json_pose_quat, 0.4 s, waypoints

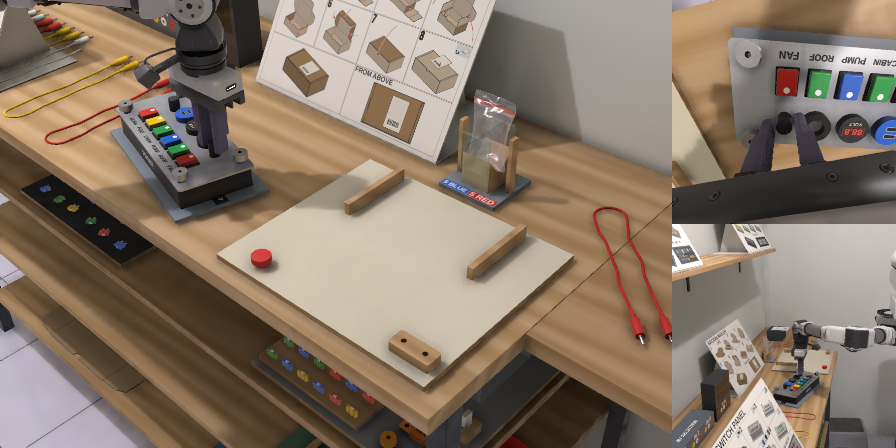R 656 56 74, -1 1 -100, 4 100 1, 24. Base. Camera -36 -823 736, 59 54 -60, 66 -75 -4
{"arm": {"position": [0.656, 0.056, 0.074], "rotation": [0.003, -0.018, -1.000, -0.004], "gripper": 0.024}, "base": [0.000, 0.000, 0.000]}

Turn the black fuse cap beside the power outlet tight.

{"arm": {"gripper": 0.000}}
